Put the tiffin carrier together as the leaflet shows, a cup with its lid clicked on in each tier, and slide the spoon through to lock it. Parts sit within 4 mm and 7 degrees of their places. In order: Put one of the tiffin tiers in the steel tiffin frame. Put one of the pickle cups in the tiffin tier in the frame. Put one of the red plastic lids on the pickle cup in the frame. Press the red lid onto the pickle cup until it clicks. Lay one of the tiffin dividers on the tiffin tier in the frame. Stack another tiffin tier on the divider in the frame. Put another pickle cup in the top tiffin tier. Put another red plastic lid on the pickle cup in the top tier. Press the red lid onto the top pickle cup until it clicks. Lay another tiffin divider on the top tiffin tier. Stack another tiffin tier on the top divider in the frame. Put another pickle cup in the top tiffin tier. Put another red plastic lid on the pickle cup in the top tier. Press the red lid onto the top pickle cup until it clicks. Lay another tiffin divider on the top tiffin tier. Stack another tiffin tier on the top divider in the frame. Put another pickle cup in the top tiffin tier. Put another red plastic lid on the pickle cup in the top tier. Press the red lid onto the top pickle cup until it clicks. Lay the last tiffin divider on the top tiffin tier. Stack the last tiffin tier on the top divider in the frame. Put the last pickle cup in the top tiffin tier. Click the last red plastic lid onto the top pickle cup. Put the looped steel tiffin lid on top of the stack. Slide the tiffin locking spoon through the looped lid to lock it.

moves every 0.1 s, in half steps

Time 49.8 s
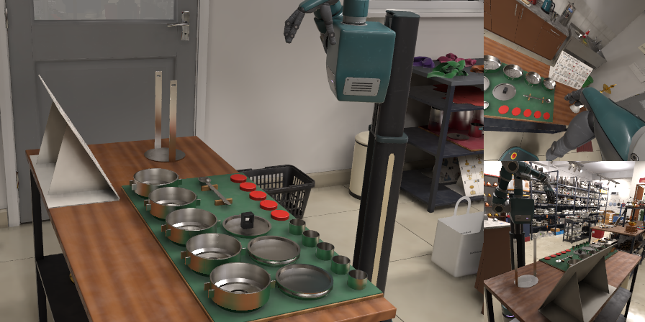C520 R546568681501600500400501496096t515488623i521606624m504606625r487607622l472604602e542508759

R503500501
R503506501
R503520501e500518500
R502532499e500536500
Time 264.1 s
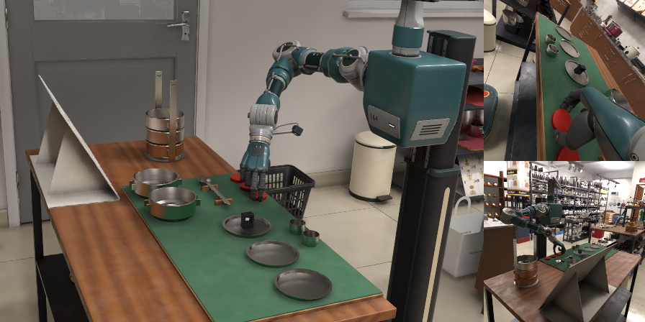C520 R516676669500600499482499402043t515519624i523576625m506577624r490540563l479539557e541599766

Rm500491498r500500497l501501498
Rt501516497r500500497l500500498
Rt500517497r500500497l500500498
Rm500491499l500500498
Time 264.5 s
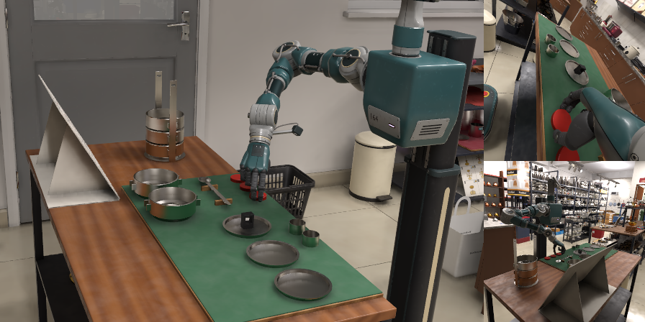C520 R516676669500600499482499402042t515519624i523575625m506577624r490540559l479540554e541599766

R502494499r500501497l500501498
R502472499
R498440501
R497412506500502500500m500490497r500501499l500501499
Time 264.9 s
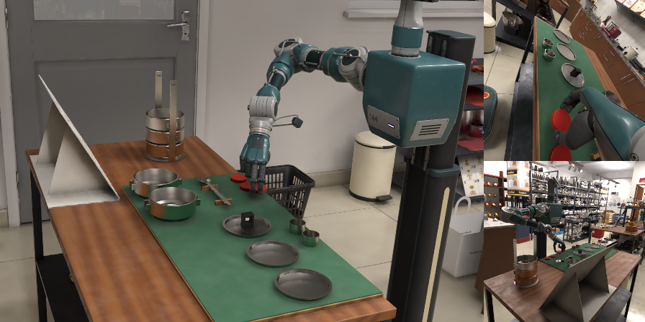C520 R516667669500600499482499402042t515519624i523575625m506577625r490541557l479541552e542596767

R488400519500508500500
R472402535500514500500
R457414549500518500500r499501499
R448424558500522500500e554456522
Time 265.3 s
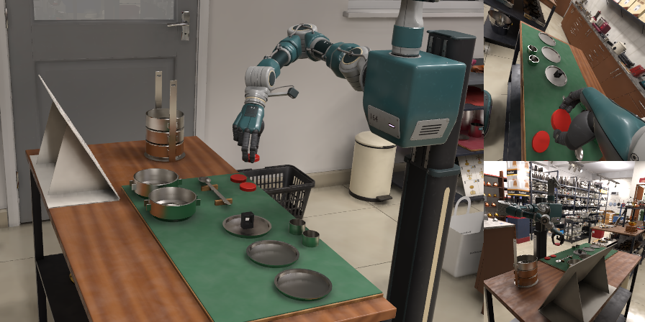C520 R509648677500600499472499404042t515519624i523575625m506577625r490542556l478542551e550584772

R445430565500524500500e551468516
R443430566502526499500
R443430566502526499500
R443432566500524500500
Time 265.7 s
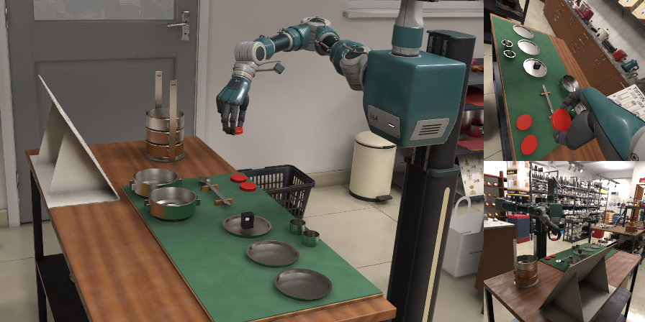C520 R496633692500600499454499411042t515519624i523575625m506577625r490542556l478542551e559579774

R443432566500524500500
R443432566501526502500
R443432566501526502500
R442432567500526500500
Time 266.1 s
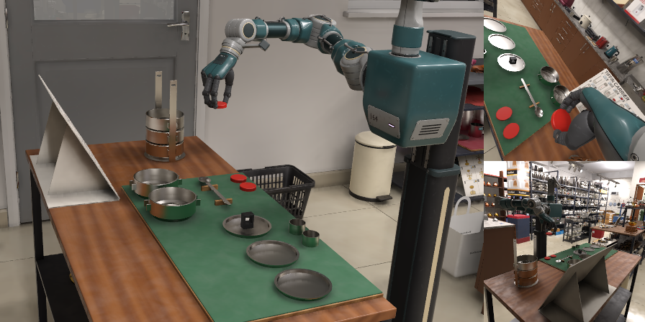C520 R484618706499600499439498421042t515519624i523575625m506577625r490542556l478542551e563577775

R438438569500526500500
R437446571502526499500
R435456575503528501500
R433464579501530502500
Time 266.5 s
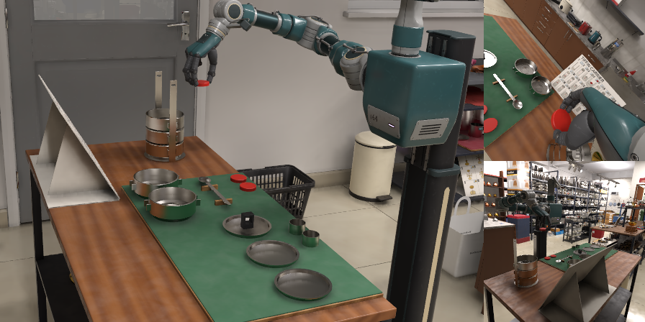C520 R470608722500600499424499435042t515519624i523575625m506577625r490542556l478542551e559579774

R431476580501532502500
R429486581500532500500
R427494582500532500500
R428498584501532502500
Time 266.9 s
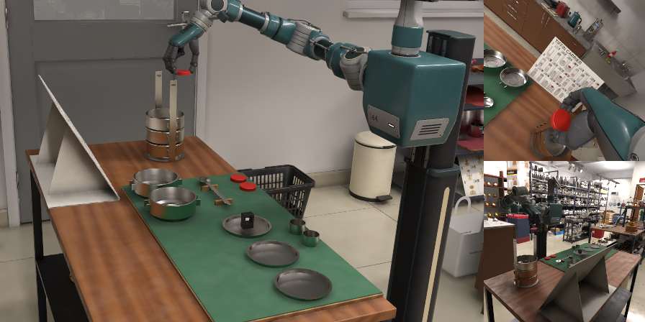C520 R454605740500600497411499454042t515519624i523575625m506577625r490542556l478542551e551583772

R433506579504530502500
R442518567503526501500
R457540549501520502500
R475564529
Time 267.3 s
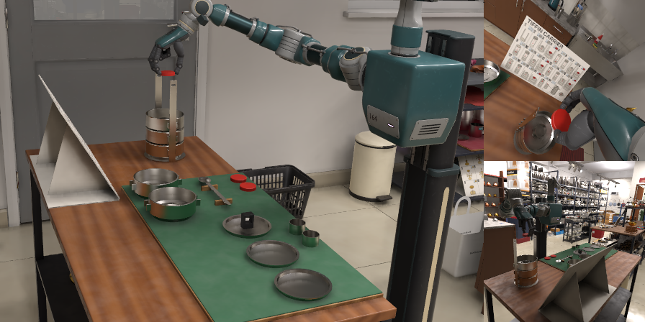C520 R442611752499600497405498470042t515519624i523575625m506577625r490542556l478542551e543588768

R492580514504504502500
R499588503
R502590499
R503592498
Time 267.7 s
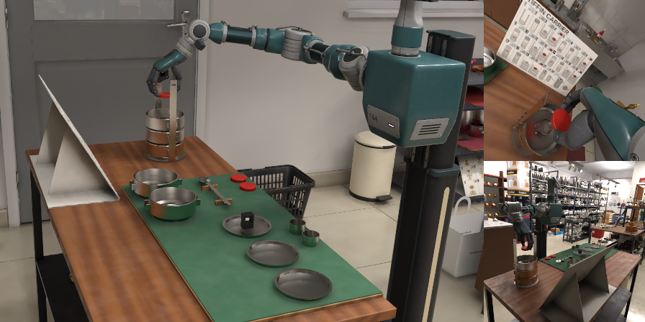C520 R441630754499600499404499471042t515519624i523575625m506577625r490542556l478542551e546587770

R503582498
R503568498
R503546498
R503526498
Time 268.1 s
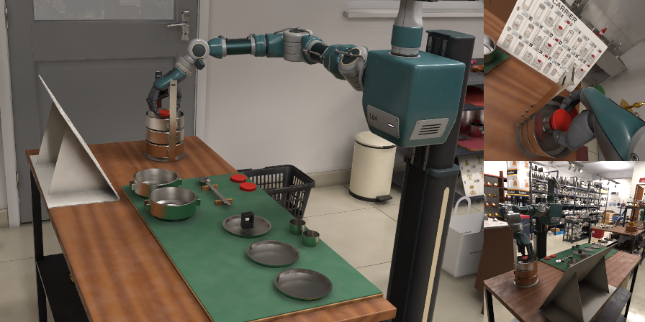C520 R441643754499600499404498471042t515519624i523575625m506577625r490542556l478542551e546587770

R503510498500500500500
hold
hold
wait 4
R503506498
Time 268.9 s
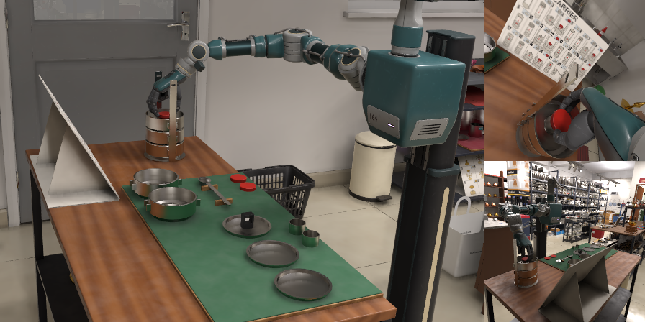C520 R441644754499600499404498471042t515519624i523575625m506577625r490542556l478542551e546588770

R503516498501500502500i500494499m500489497r500501500
R503518498
R503512498501500502500t501512498i500496500m500492498
R503506498t500504500i499499500m500497500r500499500
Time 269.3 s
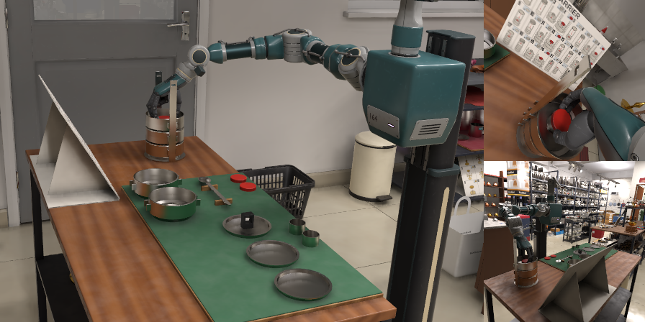C520 R441648754498600500404498471042t515519624i524576625m506577625r490543556l478542551e546588770

Rt500499500i499501500m500501500
Rt500499500i500501500m500501500
Rt500499500i500502500m500502500
R502498499t500498500i500503500m500502500
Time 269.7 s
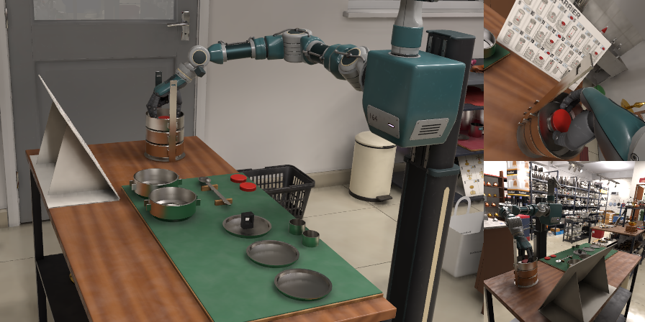C520 R441648754498600500404498471046t515517624i524577625m506579625r490542556l478542551e546588770

Rt500494500i500505500m500505500r500500501l500499501
Rt500495500r500499504l500498504
Rm500502500l500499503
Rr500499506l501498503
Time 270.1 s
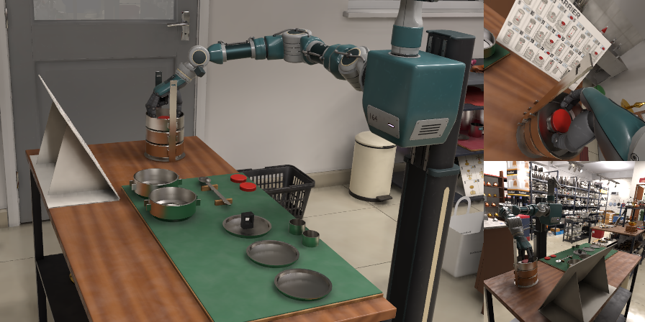C520 R441648754498600500404498471055t515512624i524582625m506583625r490541560l478540555e546588770

Rl501499504
Rr500500504
Rr500500502l500501503
Rr500500502l500500502
hold
